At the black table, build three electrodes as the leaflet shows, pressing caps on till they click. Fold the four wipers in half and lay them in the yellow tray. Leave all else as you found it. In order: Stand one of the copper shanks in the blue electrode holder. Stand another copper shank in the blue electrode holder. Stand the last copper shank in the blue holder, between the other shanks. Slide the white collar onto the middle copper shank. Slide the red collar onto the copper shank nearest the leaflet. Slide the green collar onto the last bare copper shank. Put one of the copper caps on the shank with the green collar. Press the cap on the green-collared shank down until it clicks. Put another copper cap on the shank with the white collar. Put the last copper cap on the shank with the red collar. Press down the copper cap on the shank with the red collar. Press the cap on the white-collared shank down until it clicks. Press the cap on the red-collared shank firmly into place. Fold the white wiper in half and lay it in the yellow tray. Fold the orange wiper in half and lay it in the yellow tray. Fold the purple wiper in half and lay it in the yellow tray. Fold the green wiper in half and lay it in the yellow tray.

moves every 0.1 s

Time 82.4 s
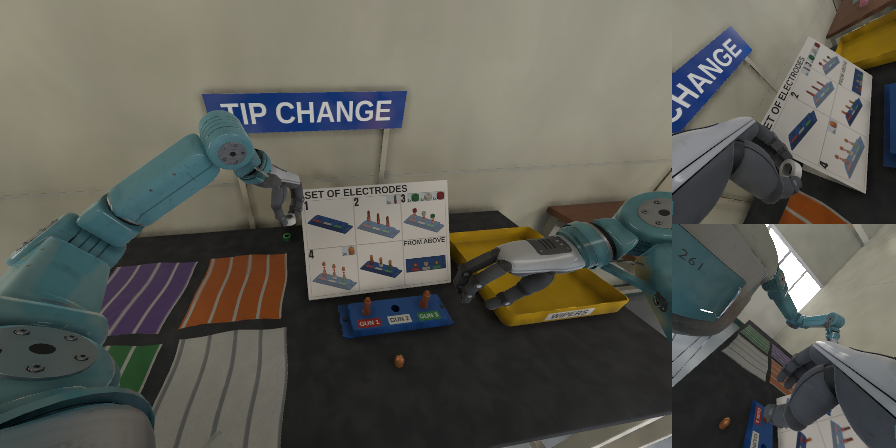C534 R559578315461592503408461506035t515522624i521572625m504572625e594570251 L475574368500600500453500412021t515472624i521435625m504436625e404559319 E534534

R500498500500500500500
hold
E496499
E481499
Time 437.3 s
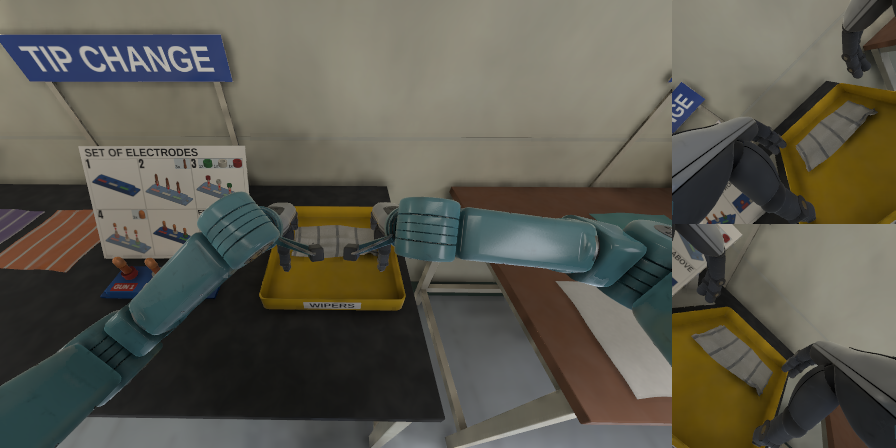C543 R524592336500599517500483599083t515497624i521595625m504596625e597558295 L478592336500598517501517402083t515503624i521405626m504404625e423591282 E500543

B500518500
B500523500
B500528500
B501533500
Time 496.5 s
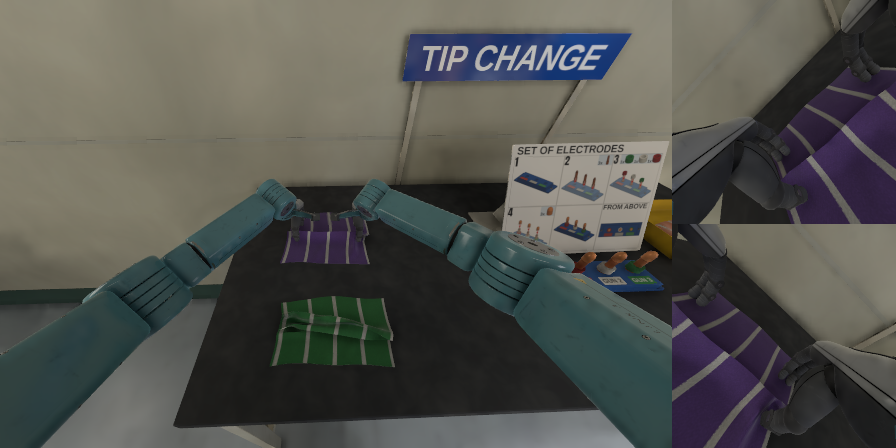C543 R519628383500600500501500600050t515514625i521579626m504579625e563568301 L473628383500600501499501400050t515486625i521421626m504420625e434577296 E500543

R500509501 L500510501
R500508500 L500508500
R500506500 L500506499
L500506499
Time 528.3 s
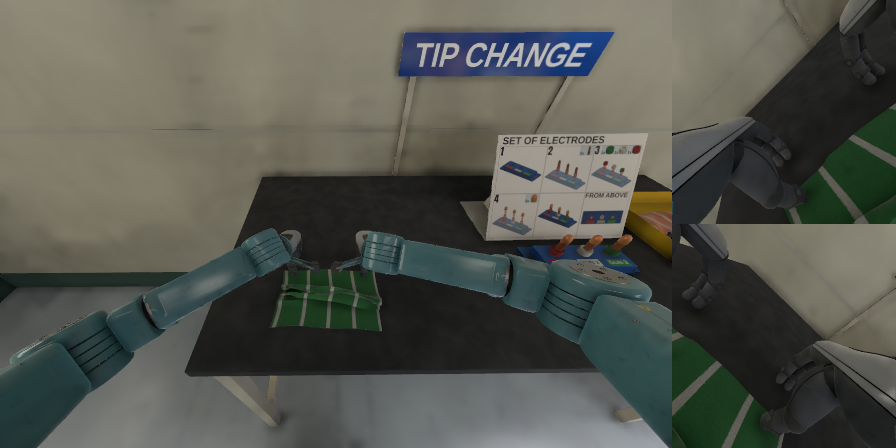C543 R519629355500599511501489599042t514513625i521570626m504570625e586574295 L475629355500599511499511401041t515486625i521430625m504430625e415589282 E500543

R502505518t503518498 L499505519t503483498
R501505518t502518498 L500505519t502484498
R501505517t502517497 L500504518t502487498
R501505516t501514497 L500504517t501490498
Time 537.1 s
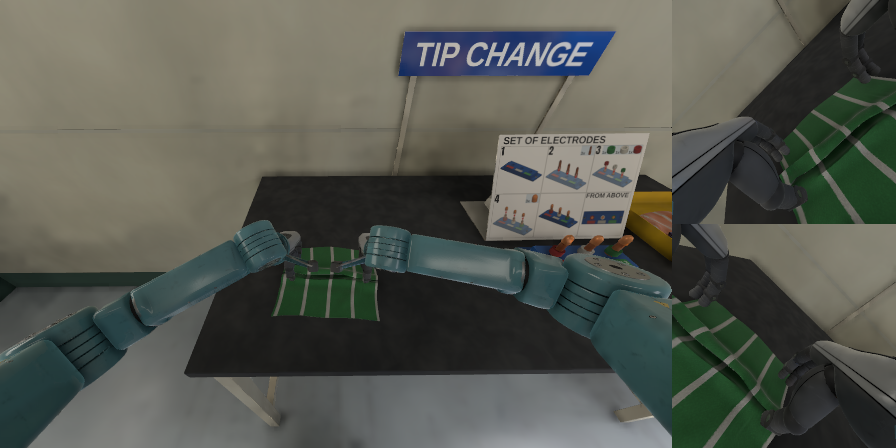C543 R520623344500600502503498600050t515514624i521579625m504579626e589572294 L475623346500600502497502400050t515486625i521421626m504421625e412587282 E500543

R501501498 L499501497
R500501498 L499501498
R500501499
L500501500
L500501500
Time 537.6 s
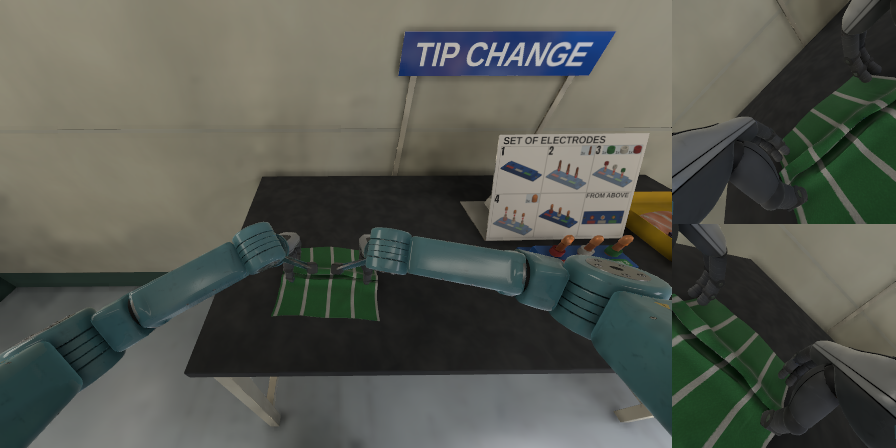C543 R520624343500600502503498600050t515514624i521579625m504579626e589572293 L475624345500600502497502400050t515486625i521421626m504421625e412587281 E500543

hold
hold
R500498505t500504500i500497500m500497500e499495503 L500498505t500496500i500503500m500503500
R500496512501500500500t500505500m500498500 L500496512501500500500t500494500m500501500
R500496521502500500500t501518497i499489498m501494498 L500496521502500500500t501481497i500511498m500506499e505492510
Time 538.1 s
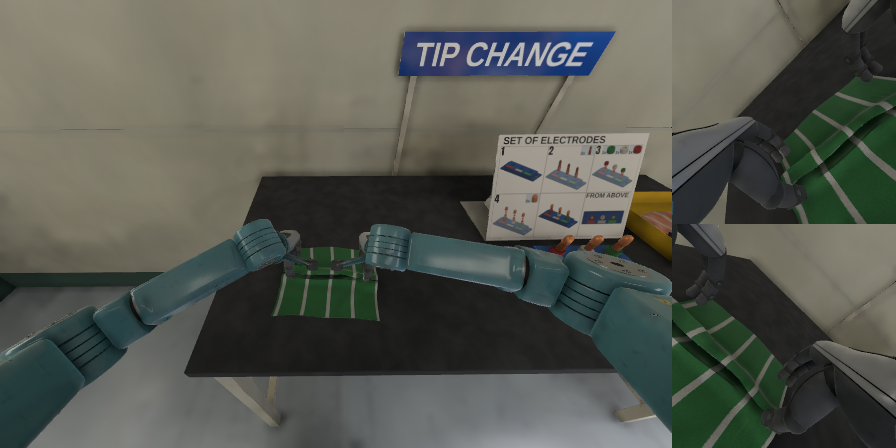C543 R520623346500600502503498600045t515517624i521577625m504577626e589570294 L475623347500600502497502400046t515483625i521423626m504422625e413587282 E500543

R500498528503500500500t500501500i500499500m500499500 L500498529503500500500t500497500i500503500m500503500
R500501534503500500500t501514497i500490498m500493498 L500500536503500500500t501487497i500510498m500506499
R500503538504500500500t499494501i500502501m500500501 L500503539503500500500t499507501i500497501m500501501
R500507536504500500500 L500506537504500500500
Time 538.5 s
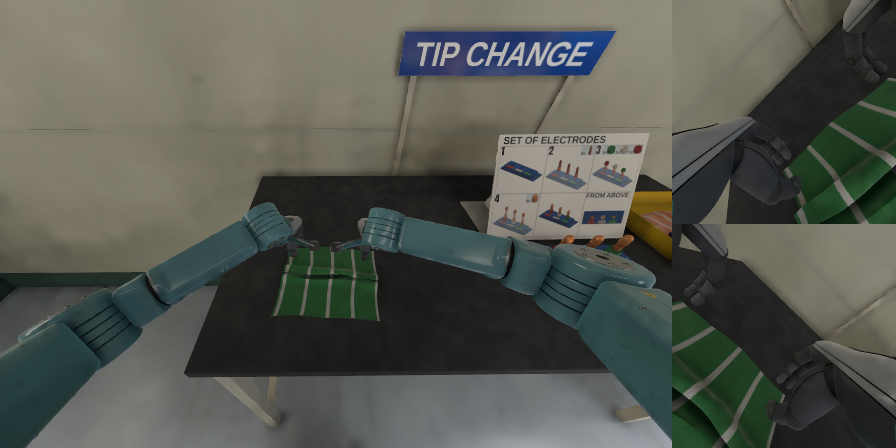C543 R520623360500600506503494600028t516528623i521569624m504572624e584570297 L475623362500600506497506400028t516472623i521431624m504427625e418583287 E500543

R500509531503500500500i500505501e485499505 L500509531504500500500i500495501
R500511522503500500500e488500503 L500511522m500499500
R500511513 L500511514502500500500
R500510505 L500510506
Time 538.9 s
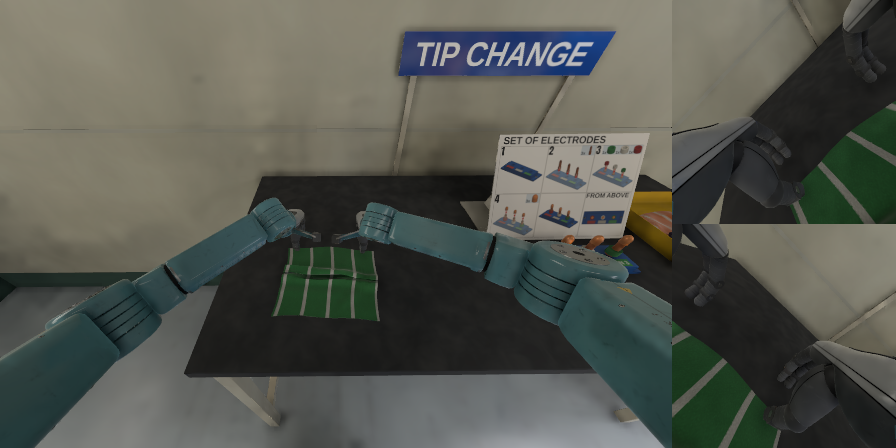C543 R520627370501600509504491599039t515520624i521574625m504574625e578570298 L475627372500600509497509400039t515480624i521426626m504426626e423583290 E500543

R500508502 L500509501
R499506500 L500507500
R500505500 L500504501
R500504502 L500504502t501500500
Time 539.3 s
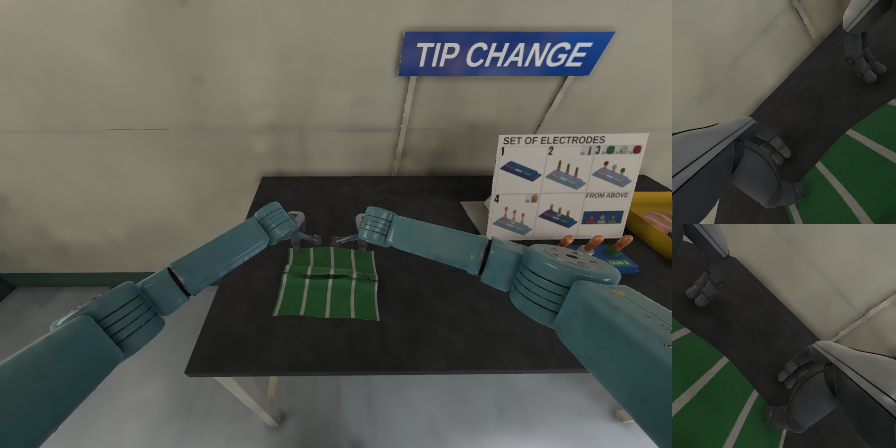C543 R520629371500599510503490599039t514520624i521574625m504574625e578571298 L475629373500599510497510401040t514481624i521426625m504426626e424583290 E500543

R501504504t501499501 L500504504
R501504506 L500504507
R501504509 L500504509t502498500
R501504511t502503500 L499504511t502495500
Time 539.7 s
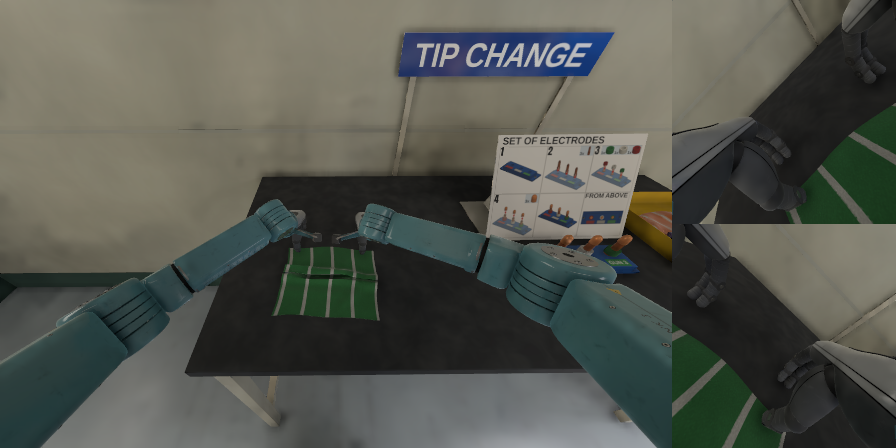C543 R520629373500600509503491600045t514514625i521574625m504574625e576571299 L475629375500600510497510401045t514486625i521426625m504426626e426583291 E500543

R501505513t503506500 L499504513t503492500
R502505515t503510499 L500504515t503490500
R502505515t503513499 L500504515t503489499
R502505514t503515499 L500505514t502488499
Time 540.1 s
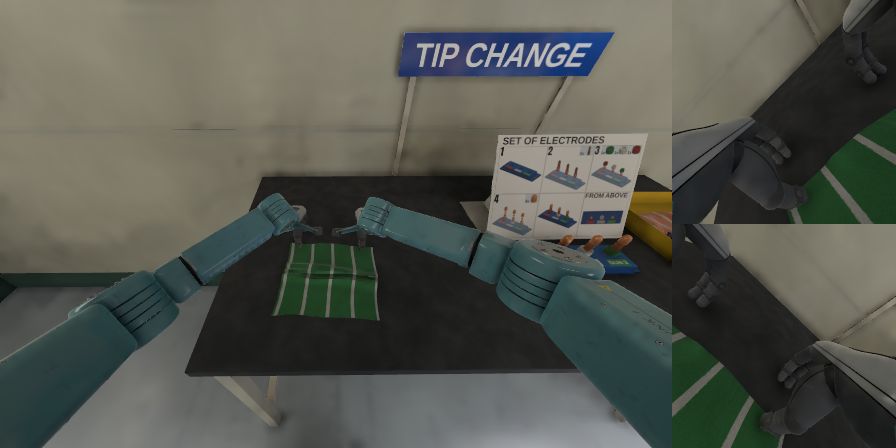C543 R520629378500600509503491600047t515512625i521574625m504574625e572570300 L475629380500600509497509400045t515486625i521426625m504426626e430580294 E500543

R502505513t502515498 L499504513t502488499
R501505512t502515498 L499504511t502488499
R501504510 L500504510
R501504508t501511499 L500504508
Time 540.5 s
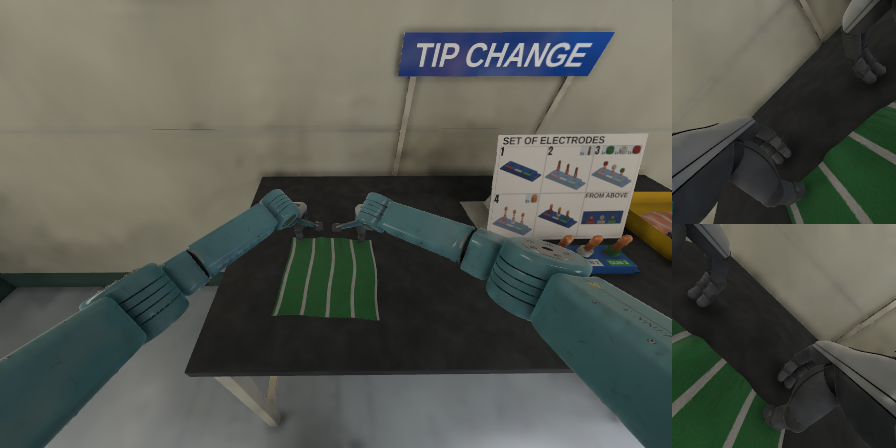C543 R521630381500600509503491600038t516522624i521574625m504574625e569569300 L475629384500600509497509400039t516480625i521426625m504426626e433579295 E500543

R501503506 L499504506
R501503504 Lt501493499
Rt500504499
Rt500503500 Lt500495499
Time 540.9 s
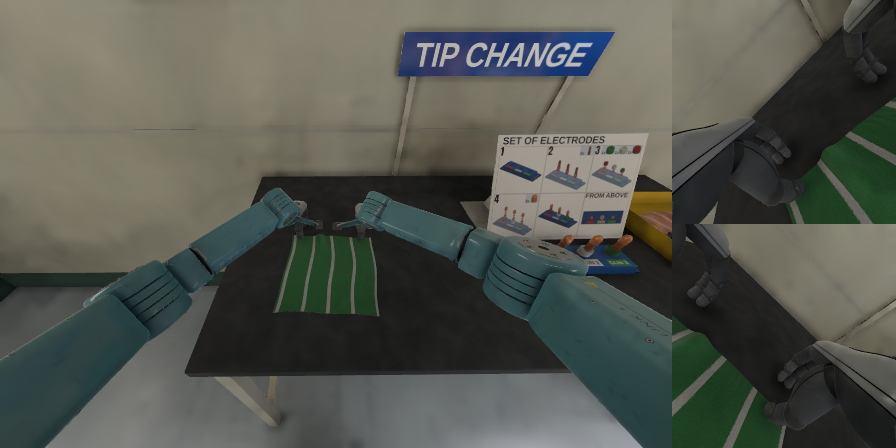C543 R520630383500600510503490599034t516525624i521574625m504574625e568569300 L475629385500600510497510401036t516477624i521426625m504426626e434578296 E500543

Rt499502500 Lt500496499
Rt499501500 Lt500497499
Rt499500500
R501503501t499499500 L499502501t499498500
R501498500t499498500 L499498500t499499500
R501493498t499498500 L499493498
R501488493500500500500t499497500 L500488493500501500500t499502500
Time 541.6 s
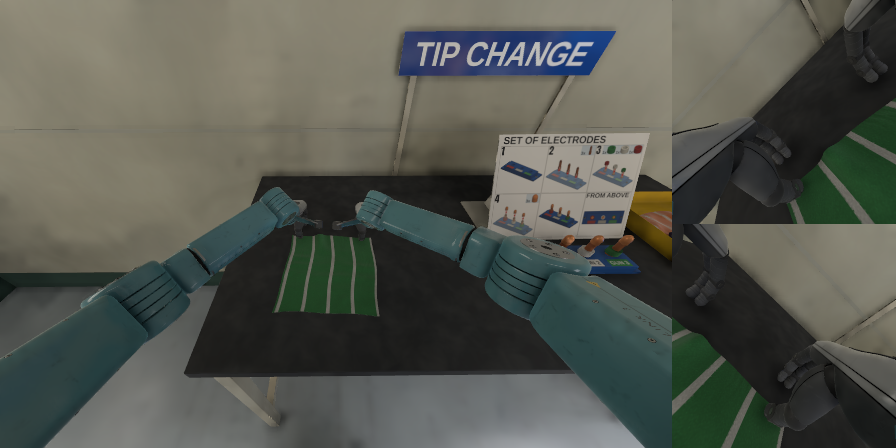C543 R521628382501600510504490599036t515523624i521574625m504574625e569569300 L475628384500600510497510401035t515476624i521426625m504426626e433578295 E500543

R500487485499501500500t500497500 L500487485499501500500t500504501e484500498
R500489475498501500500e521496498 L500490474498500500500e478504494
R500493465497500500500e525498496 L500493464497500500500
R500497457496500500500e525501493 L500497457496500500500t500501500
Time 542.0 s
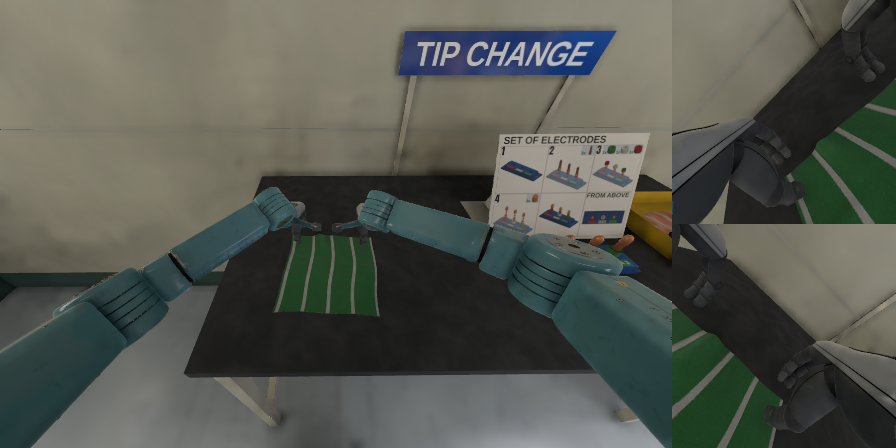C543 R521623372500600508504492600039t515520624i521574625m504574625e578568299 L475624374500600508496508400039t515480625i521426625m504426626e424580292 E500543

R500502454495500500500e522504492 L500501455496500500500
R500505460496500500500 L500505460496500500500
R501508468497500500500 L500508467496500500500
R501510477497500500500 L501509477497500500500
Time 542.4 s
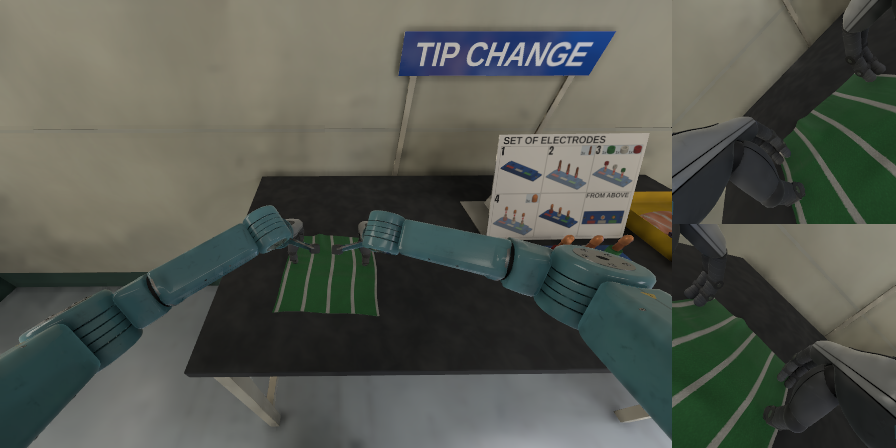C543 R521625355500600503504497600039t515520624i521574625m504574625e586570296 L475625357500600503496503400039t515480625i521426625m504426626e416585286 E500543

R500511486 L501510486498500500500
R499511493 L500511493
R500510498 L500510498
R500509500 L500509500
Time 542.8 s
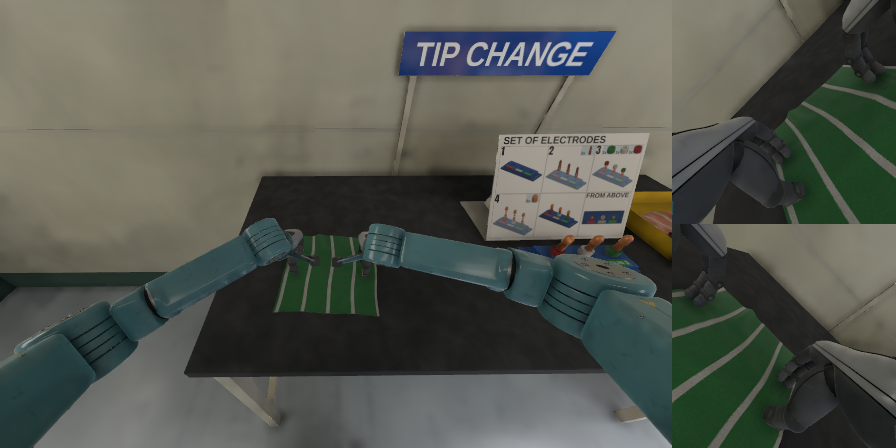C543 R521629351500600502504498600039t515520624i521574625m504574625e586573294 L475629353500600502496502400040t515480625i521426625m504426626e416587284 E500543

R500507500 L500507500
R500505500 L500505500
R500505500t500499501
hold
hold
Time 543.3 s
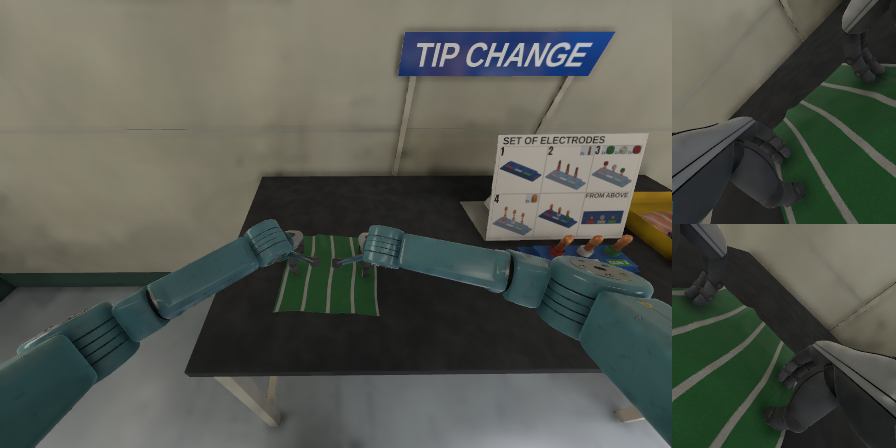C543 R521630352500600501504499600039t514520624i521574625m504574625e586573295 L476630354500600501496501400040t515481624i521426625m504426625e416587284 E500543

Rt501504500i500495500m500494500 Lt500494500i500506500m500506500
Rt501510500i500489500m500488500 Lt500489500i500512500m500512500
Rt501508499i500496499m500498499 Lt501491499i500505499m500503499
Rt503525493i499487496m500494497 Lt503473493i499514496m500508497
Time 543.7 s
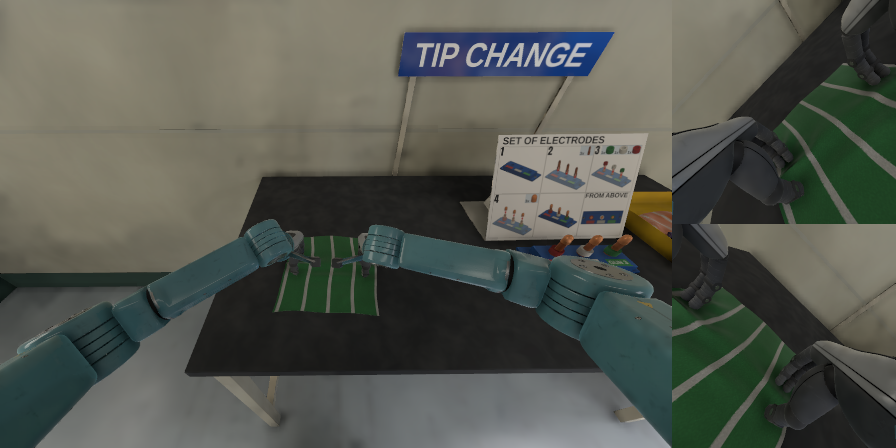C543 R521630351500600501504499600029t514523624i521566625m504567625e586573295 L476630353500600501496501400030t514478625i521435625m504432625e416587284 E500543

Rt505540484i499478491m500489495 Lt505458484i499522491m500512495
Rt506542481i499476491m500486495 L499505502501500500500t506457481i499524490m500514495
Rt503524488 Lt503475487i499516493m501511497
Rt503521490i500484494m501493498 Lt503475487i499518493m501507498
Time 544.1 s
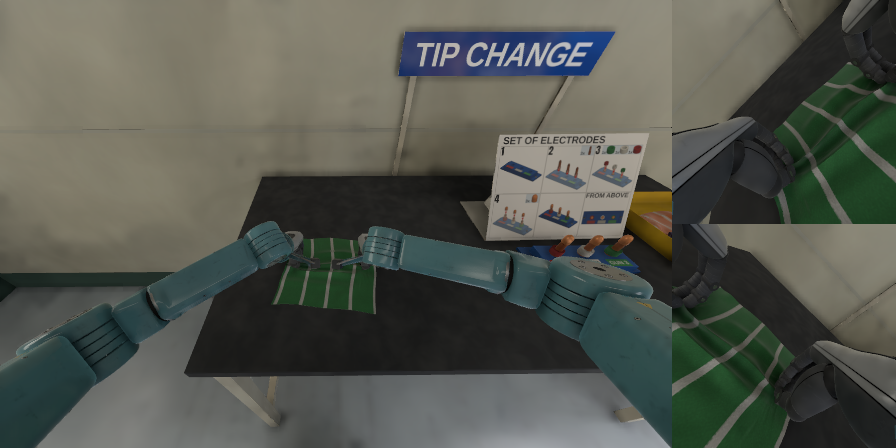C543 R521630351500600502504498600000t516546618i520556622m504559622e586573294 L476631353500600502496502400000t516457620i520443622m504443621e416587283 E500543

Rt503520490i500483493m501493498 Lt503476488
Rt502516492i500485494 Lt503480490i501517494m500505499
Rt501511495i500488496m500494499 Lt502484493i498514495m500504499
Rt501505499i501491498m500496500 Lt501491497i497510497m500503500
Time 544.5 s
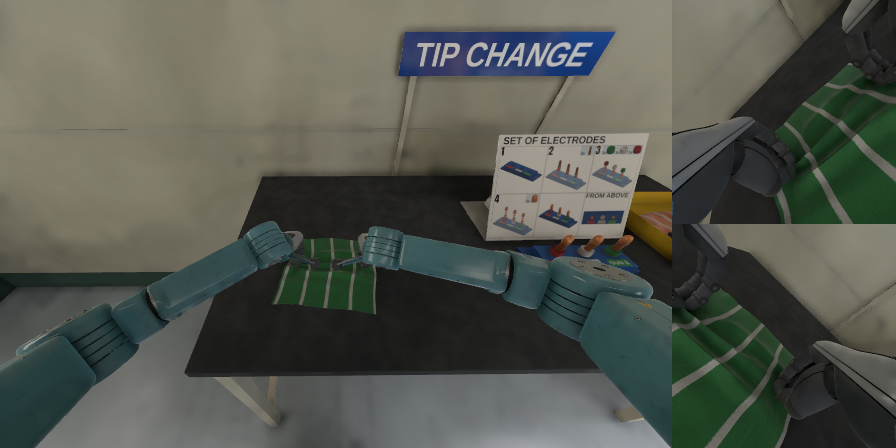C543 R521630351500600502504498600000t516549618i521555623m504557623e586573294 L476630353501600502496502400000t516456620i522443624m505444623e416587283 E500543

Rt500499502i500495499m500498501 Lt500496500i498506499m500501501
Rt500497503i499497499m500499501 Lt501499501i499505499m500500501
Rt500495503i500498500m500500501 Lt501501501i500504499
Rt500495502i500499500m500501501 Lt500502501i500503500m500500501
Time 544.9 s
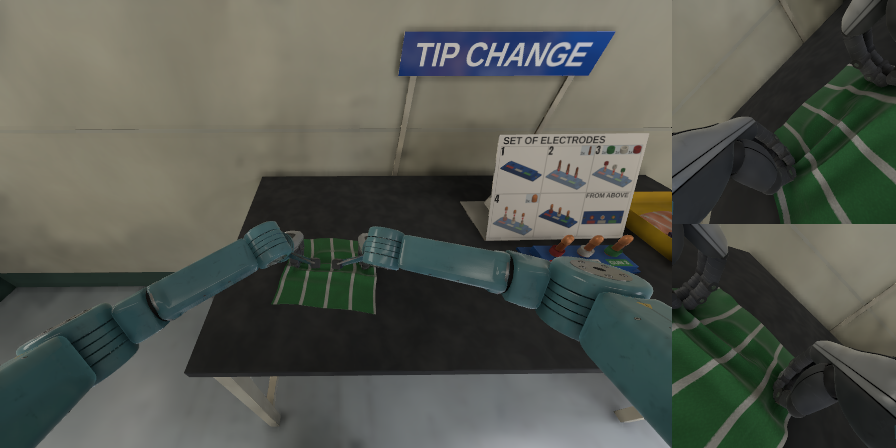C543 R521630351500600502504498600000t515544621i521555624m504555624e586573294 L476630353501600503496503400000t515458622i521444624m505443624e416587283 E500543

Rt500495502i500501501 Lt500503501i500501500
Rt500496502 Lt500503501m500499501
Rt500496502i500502501m500502501 Lt500503501
hold
Rt501499500i500501500m500500501 Lt500501500i500501500m499500500
Rt501503499i500498499m500499500 Lt501496499i499504499m500501500
R500503500t501507497i500495498m500497499 L500503499t501492497i499507498m500503499
R500501499 L500502499
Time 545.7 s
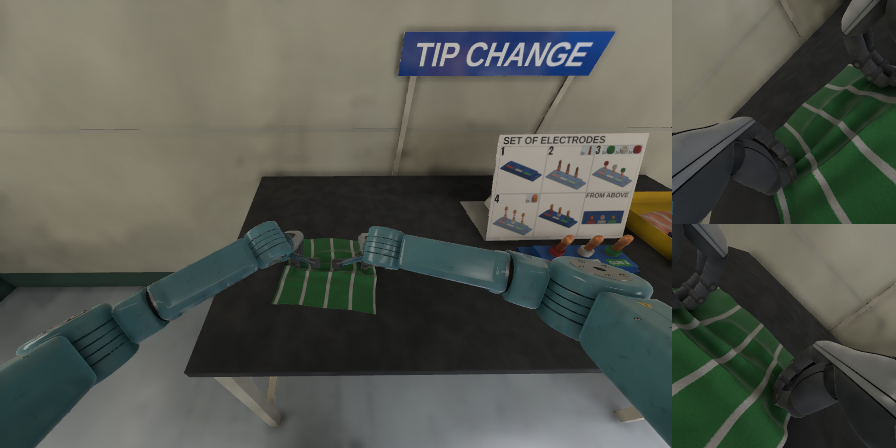C543 R521630352500600502504498600000t515543622i521553624m505555624e586573294 L476630354501600503496503400000t515459623i521444625m504444624e416587283 E500543

R500499499t501506498 L499500499
R499496499 L499497499
R499493500 L500494500t501492497
R499492500 L501491500
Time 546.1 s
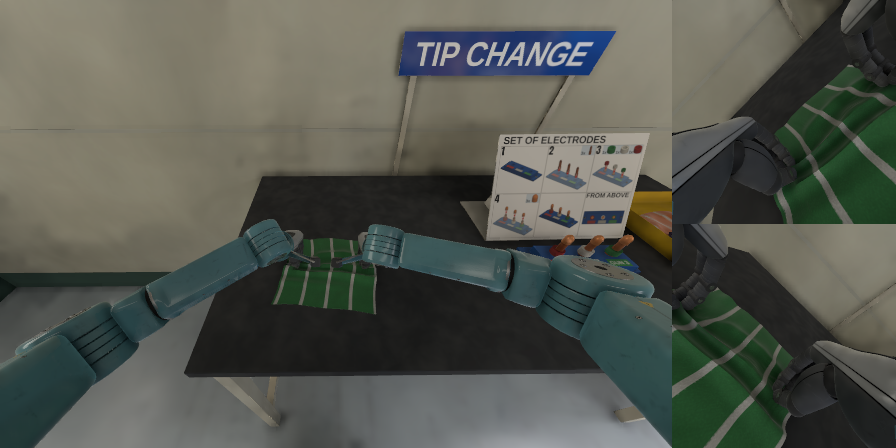C543 R520629351500600502504498600000t515545622i521554624m504553623e586573294 L476629353500600502496502400000t515459623i521445625m504445624e416587284 E500543

R500491500 L501491500
R500489500t500496503i500501502m500500502 L501490500
R499488501501500500500t500497503i500500502m500498502e502492503 L500488500501500500500
R499488500t500499502i500498501 L500487500
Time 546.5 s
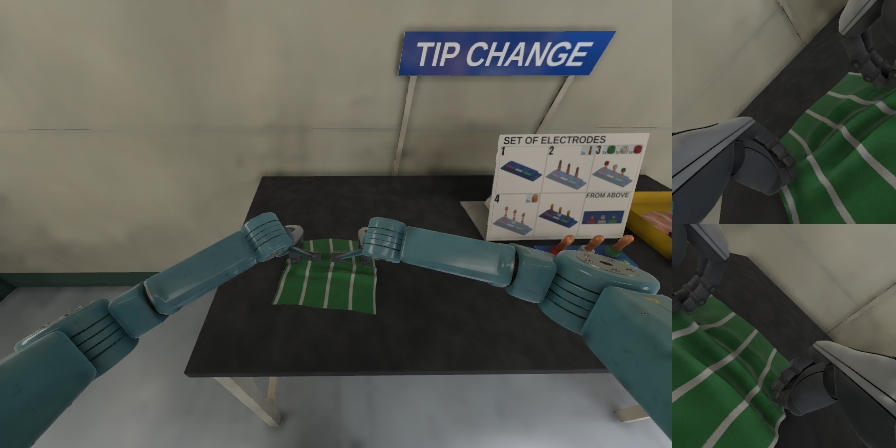C543 R520624351500600502504498600000t515542624i521555626m504553625e587571295 L476624353500600502496502400000t515459623i521445625m504445624e415586284 E500543

R500488500501500500500t501501500i500498499m500499500 L500488500501500500500
R500488500501500500500t501507498i500494498m500498499 L501488500
R500493500t502512496i499492497m500496498 L500493500
R500498500t502513495i499491497
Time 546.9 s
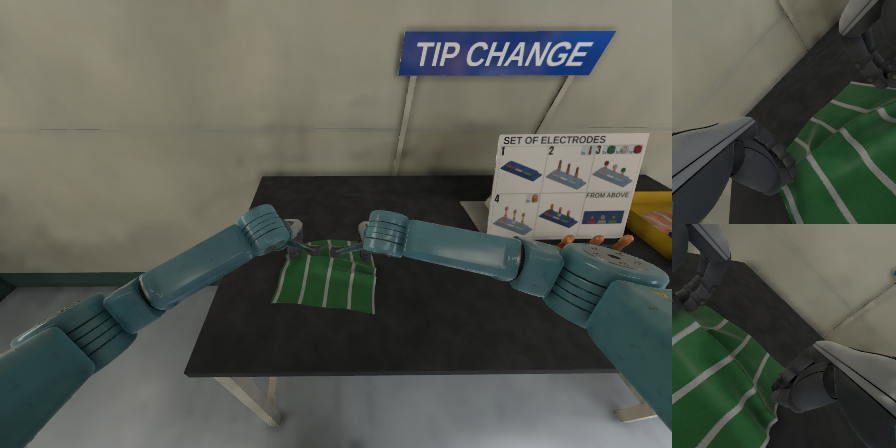C543 R520620351500600504504496600000t515543624i521552625m504551625e587569296 L476620353500600503496503400000t515459623i521445625m504445624e415584285 E500543

Rt501503499i499497499m500499500
R500500500t501501499i500499499m500501500 L500499500
Rt501492501i500507501m500509501 L500497500
R500499500t501479501i500519501m500521502 L500495500
R500499499t500473501i501523501m500524501 L500493500501500500500
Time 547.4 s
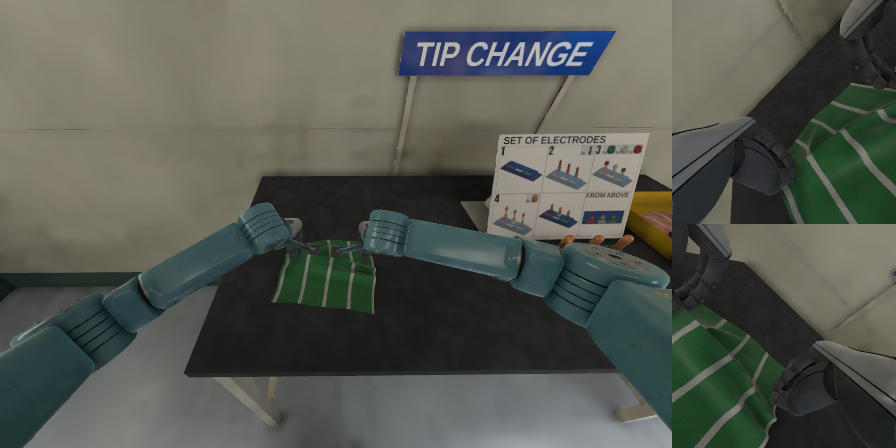C543 R520620351500600503504497600008t515537625i521559626m504560626e587568296 L476619353500600503496503400000t515459623i521445625m504445624e415584286 E500543

R500498499t500478500i500520499m500516499 L500491500
R500498499i500511499m500511498 L500489500501500500500
R500498499m500505499 L500487500502500500500
R500498499 L500485500
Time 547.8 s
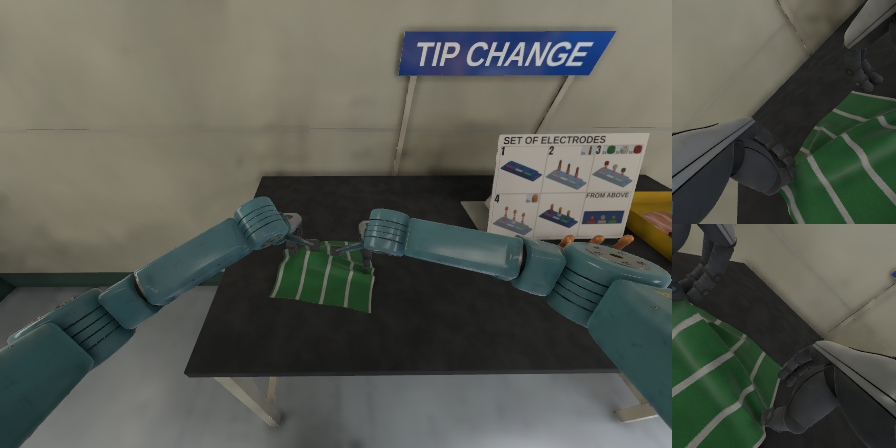C543 R520619351500600503504497600048t515515625i521579625m504578625e588568296 L476614353500600506496506400000t515459623i521445625m504445624e415583286 E500543

R500498499 L500485500501500500500
R500498499 L500487500501500500500
R500498499 L500489499501500500500
R500498499 L500490499501500500500
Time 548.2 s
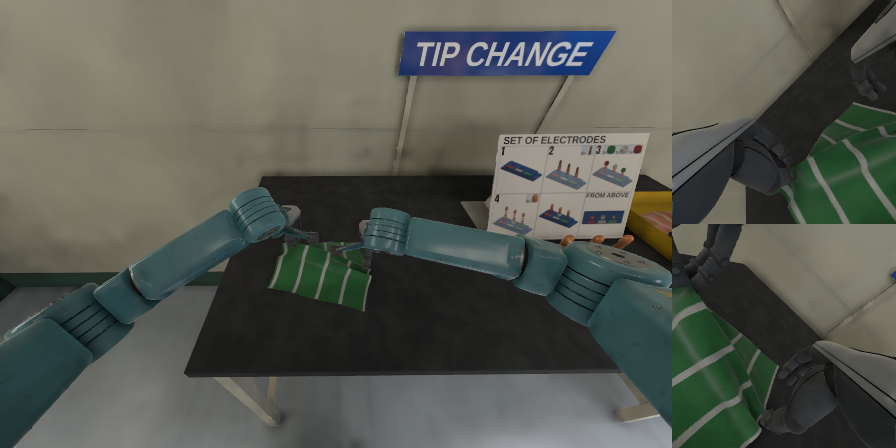C543 R520618350500600503504497600049t515515625i521579625m504579625e588568296 L476608353500600507496507400000t515459623i521445625m504445624e414581287 E500543

L500492500
R500499500 L500494500
L500496500
hold
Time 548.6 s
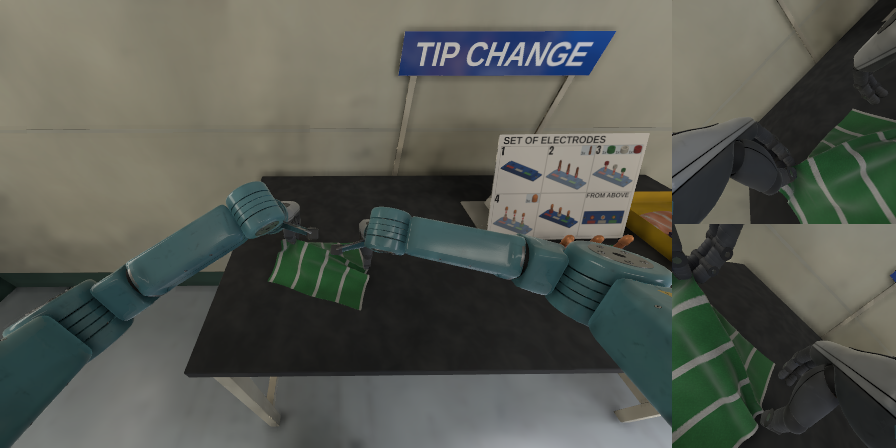C543 R520617350500600503504497600049t515515625i521579625m504579625e588568296 L476606353500600508496508400000t515459623i521445625m504445624e414580288 E500543

L500500500501500500500
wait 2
L500500500
hold
R499500500
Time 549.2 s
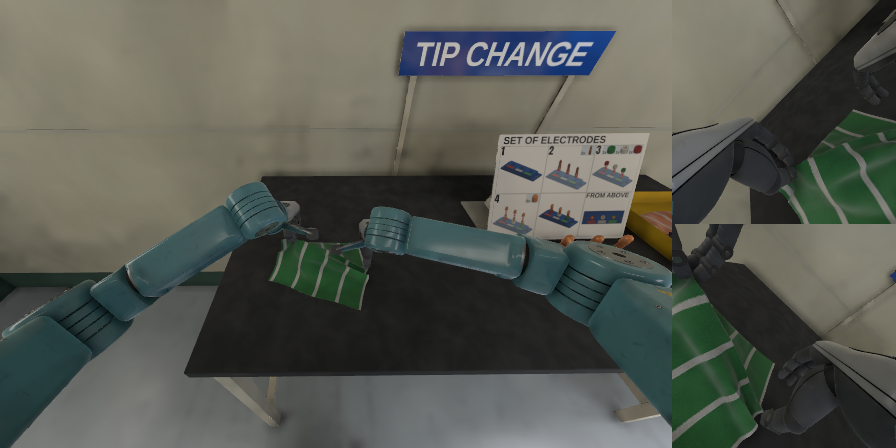C543 R520617350500600503504497600049t515515625i521579625m504579625e588568296 L476606353500600509496509400000t515459623i521445625m504445624e414580288 E500543

hold
hold
R496499498500501500500
R492499497499502500500
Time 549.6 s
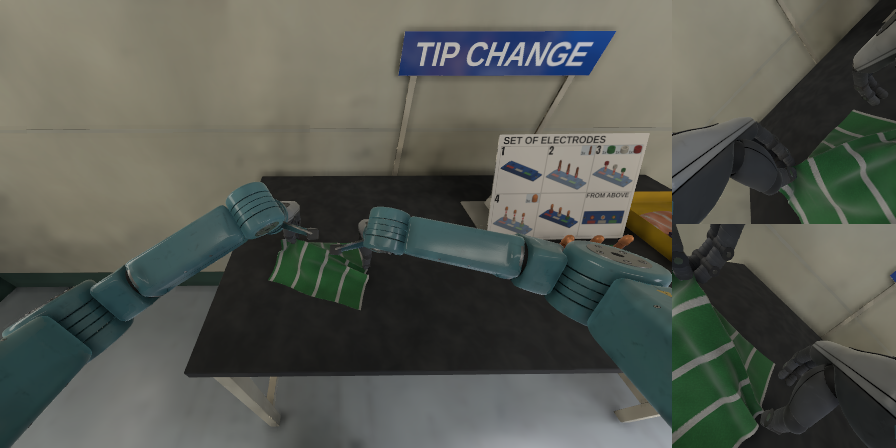C543 R519617350500600503505497600049t515515625i521579625m504579625e587568296 L476605353500600509496509400000t515459623i521445625m504445624e414580288 E500543

R488501497498502500500
R488504498498502500500
R490509498499502500500
R493513498
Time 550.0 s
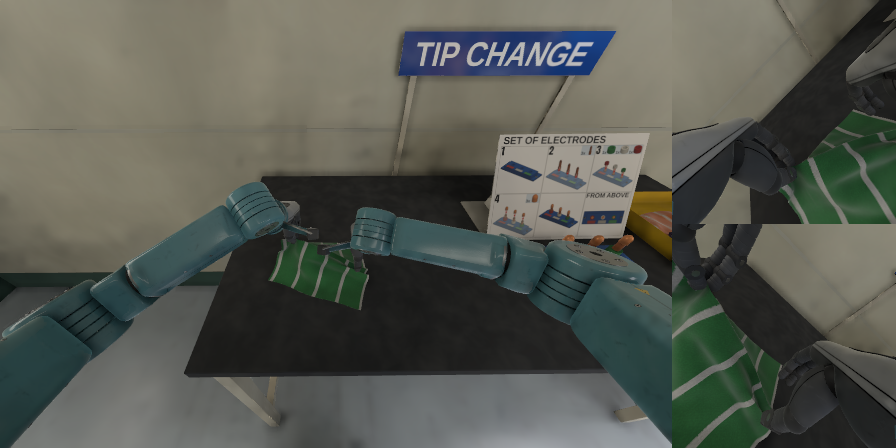C543 R515619349500600501508499600049t515515625i521579625m504579625e582569297 L476606353500600509496509400000t515459623i521445625m504445624e414580288 E500543

R496515499500501500500
R499516500
R500516500
R500515500
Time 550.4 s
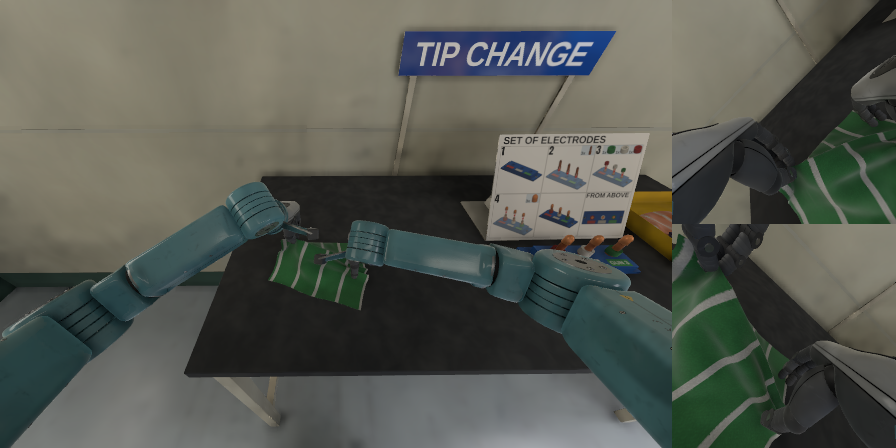C543 R514626348500600501509499600049t515515625i521579625m504579625e580573296 L476605353500600509496509400000t515459623i521445625m504445624e414580288 E500543

R500512500e499502499
R500511500
R500508500
R500507500
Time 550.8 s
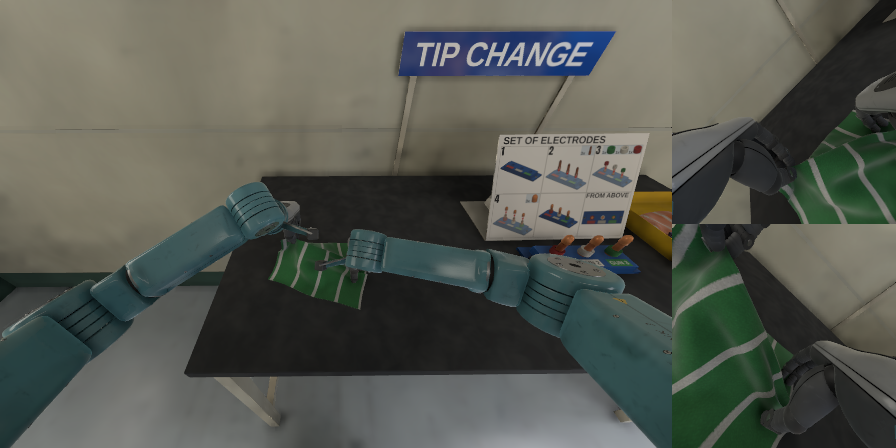C543 R514630349500600501509499600049t515515625i521579625m504579625e580574296 L476606353500600509496509400000t515459623i521445625m504445624e414580288 E500543

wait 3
Rt501500500
hold
Rt501504500i500497500m500498500
Rt501510500i500492500m500492500
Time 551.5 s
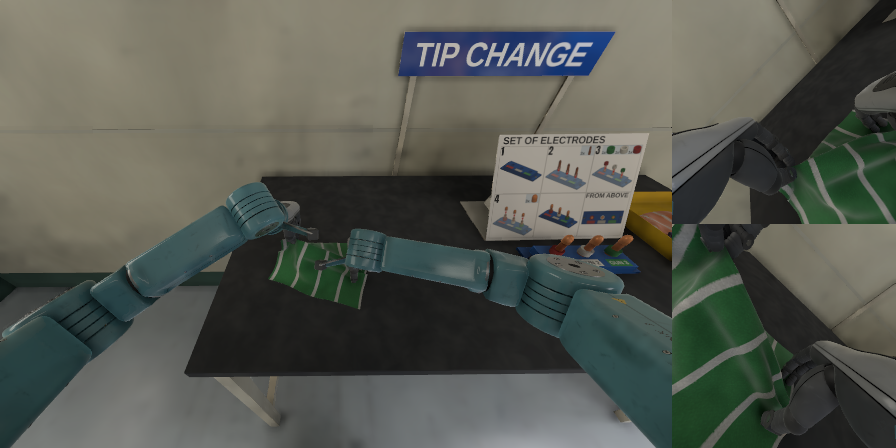C543 R514630349500600501509499600050t515514624i521579625m504579625e580574296 L476606353500600509496509400000t515459623i521445625m504445624e414580288 E500543

Rt500512500i500488500m500488500
R501506499t501501500i500489500m500489500
Rt502518497i500491498m500496499
Rt504535490i499482494m500493497
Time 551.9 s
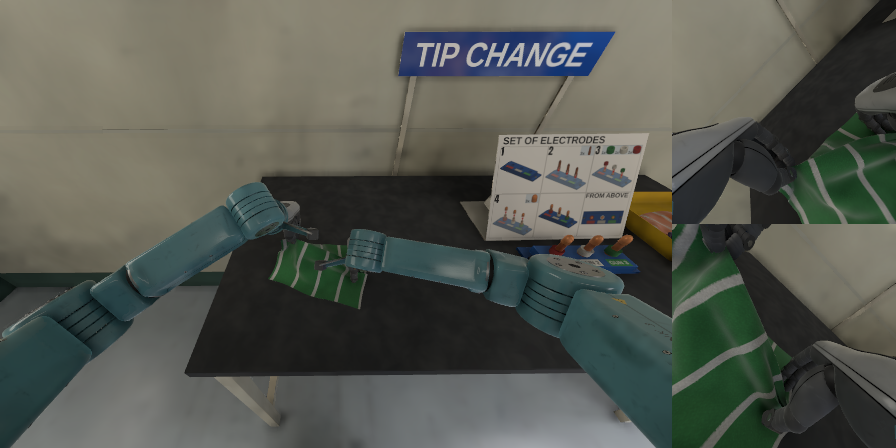C543 R514630349500600501508499600038t514516625i521568626m504568625e580574296 L476606353500600509496509400000t515459623i521445625m504445624e414580288 E500543

Rt506548482i499475490m500490495
Rm500489496
Rt503522490i499487495m500491498
Rt502517493i499488496m500494500
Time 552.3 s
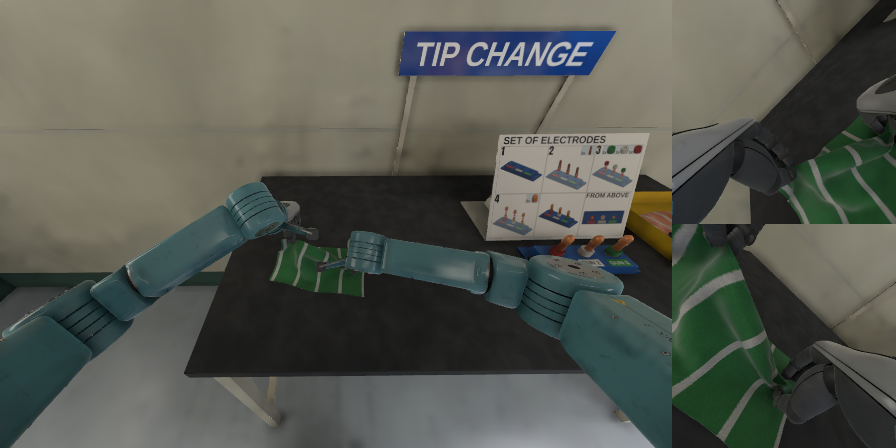C543 R514631349500600501509499600000t516543619i521556621m504559621e580574296 L476606353500600509496509400000t515459623i521445625m504445624e414580288 E500543

Rt502512496i499490497m500496500
Rt501507499i500493499m500497501
Rt501502500i500496500m500499501
Rt500499501i501498500
Rt500498501i501499500m500500501
Rt500497502i501500501
Rt500496502i500502501m500501501
Rt500495502
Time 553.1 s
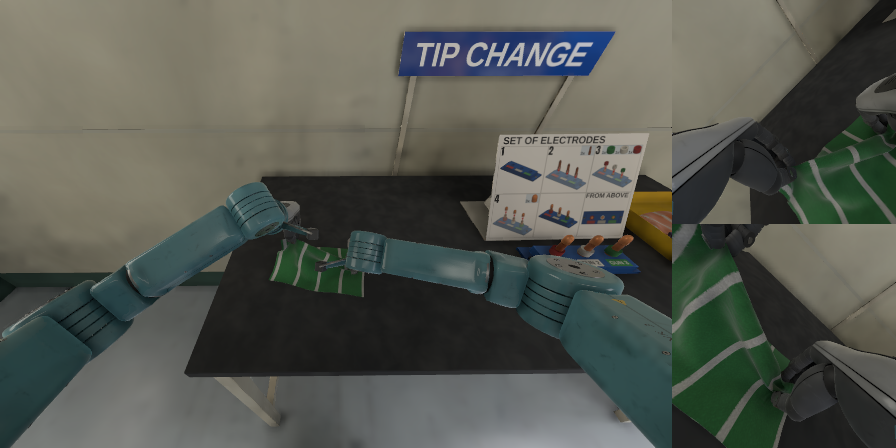C543 R514630349500600502509498600001t515540622i521555624m504558624e580574296 L476606353500600509496509400000t515459623i521445625m504445624e414580288 E500543

Ri500502501m500502501
Ri500503502
R500504499t500494502
hold
Rm500501501
Rt500497501i501502500m500500501
R500503499t500501500i500499500m500499501
R500502499t501506499i500496499m500498500
R500500499t501507498i500495498m500497499
R500497499500499500500t501508498i500495498
R501494500501499500500i500494498m500496499
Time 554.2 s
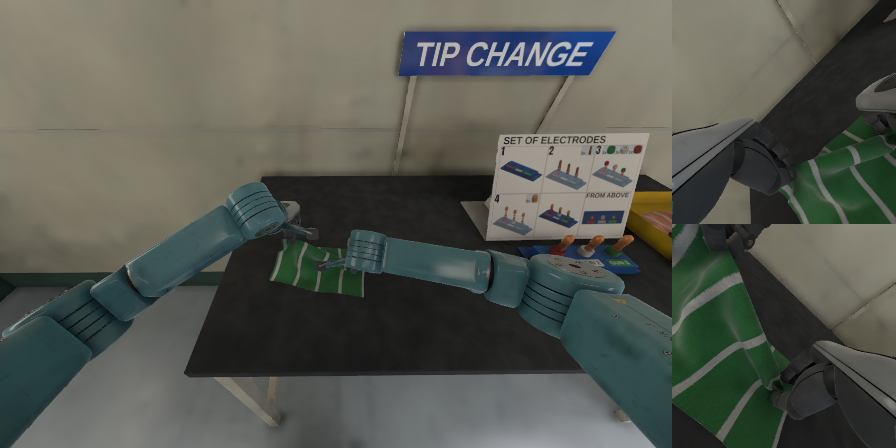C543 R514630348500600501508499600000t516541623i521554624m504557624e580574296 L476606353500600509496509400000t515459623i521445625m504445624e414580288 E500543

R502491501
R502489502501500500500t501507497
R502488502501499500500t501508497
R502486501502499500500i499493498m500497499
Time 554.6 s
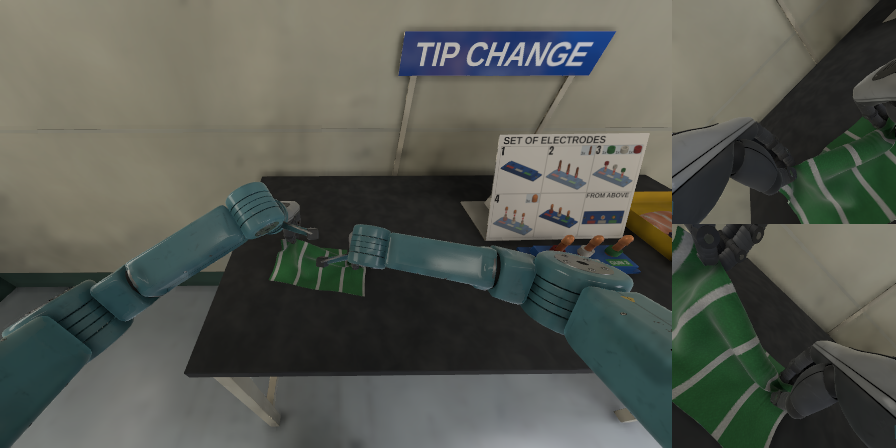C543 R515626349500600503507497600000t516540623i521554624m504555624e581572296 L476606353500600509496509400000t515459623i521445625m504445624e414580288 E500543

R504485502502499500500
R505484502
R505483502501499500500t501509497
R505483502502499499500e507489502
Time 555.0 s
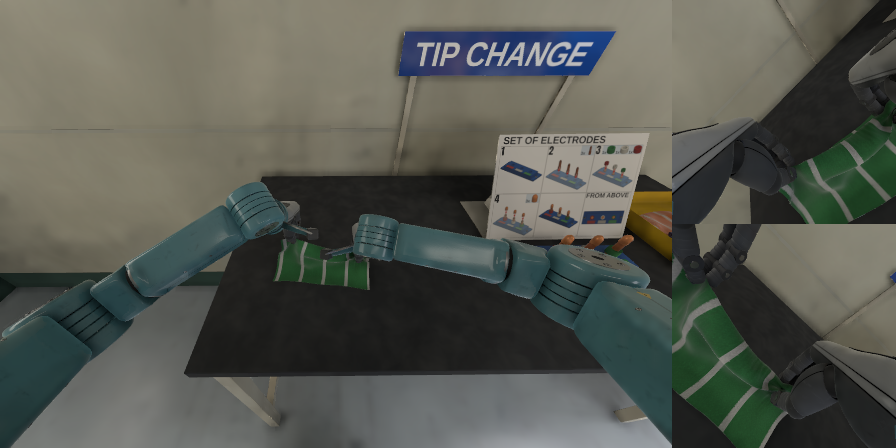C543 R516620350500600505506495600000t516540623i521553625m504554624e584570296 L476606353500600509496509400000t515459623i521445625m504445624e414580288 E500543

R506484502502499499500
R506486501501499500500
R505488501501499500500
R504491501
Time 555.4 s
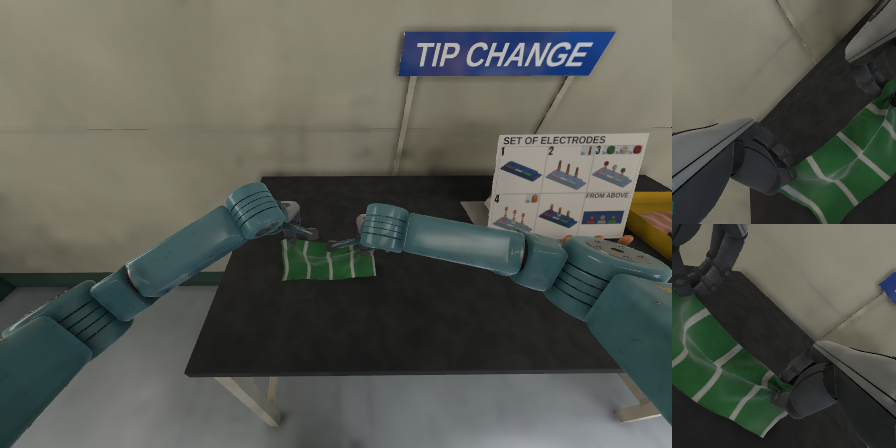C543 R519613351501600508504492600000t516540623i521553625m504554624e587566297 L476606353500600509496509400000t515459623i521445625m504445624e414580288 E500543

R503494501
hold
hold
hold
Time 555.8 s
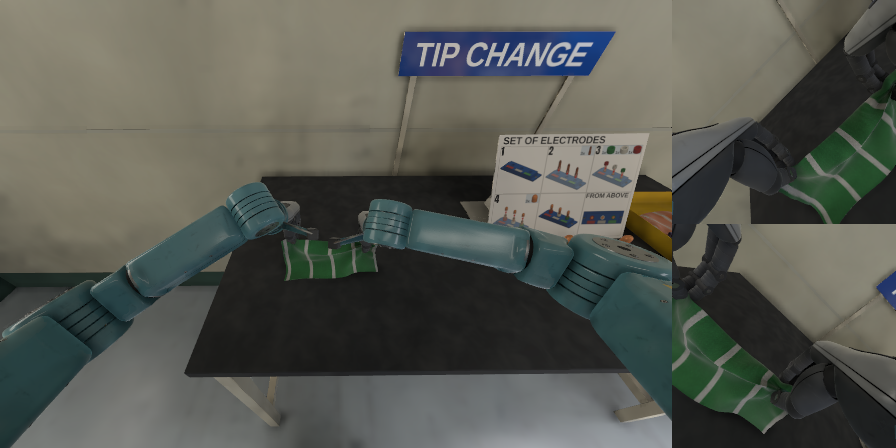C543 R520611351501600508504492600000t516540623i521553625m504554624e588565297 L476606353500600509496509400000t515459623i521445625m504445624e414580288 E500543

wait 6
R500496500501500500500 L500496500
R500492499502499500500 L500492499501500500500
R500488499502499500500 L501488498502500500500
R501485498502499500500 L500485497502499500500
